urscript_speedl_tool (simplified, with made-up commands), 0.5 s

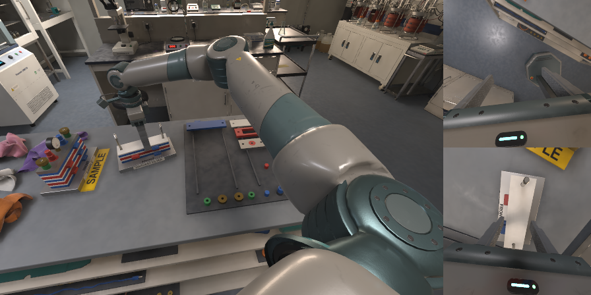R -298 500 583, 0 100 0, -43 0 90, 69. L -501 197 -102, 1 100 0, 73 -1 69, 128. Base. Head -43 42. Camera 577, 0 68 74, 100 0 0

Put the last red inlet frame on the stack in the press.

right: speedl(in_tool([-0.057, -0.010, -0.155, 0.00, 0.00, 0.07]), a=5)
right: rq_move(118)
left: speedl(in_tool([0.000, 0.000, 0.000, 0.00, 0.00, 0.00]), a=5)
left: rq_move(0)
set_base([0.000, 0.000, 0.000])
set_head([0.00, 0.00])
